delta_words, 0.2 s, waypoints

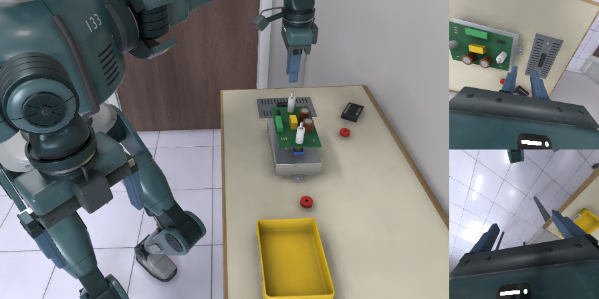R -178 379 279, 0 100 0, 67 0 74, 110. L 149 418 745, 1 100 -1, -2 1 100, 28. Base. Camera 1325, -2 66 75, 100 3 0

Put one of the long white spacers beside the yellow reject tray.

R right 0 L left 4 up 4 near 46 tipaway 0 B500500500
